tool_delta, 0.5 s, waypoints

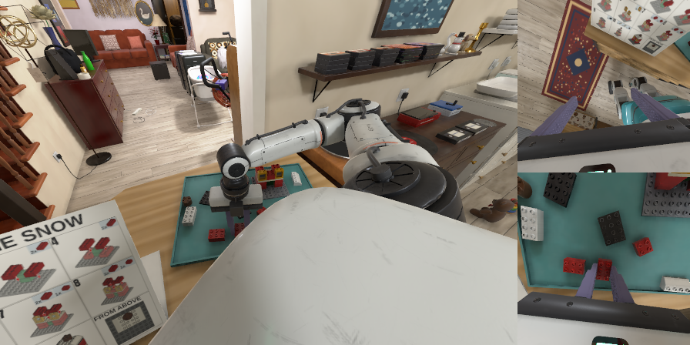R -58 502 327, -1 100 0, 100 1 10, 30. L -301 152 -210, 0 100 0, 50 0 87, 128. Base. Head -60 40. Camera 534, 0 65 76, 100 0 0

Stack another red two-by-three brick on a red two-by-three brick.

R659559404499500491490 L500500500 B500500500 E500500
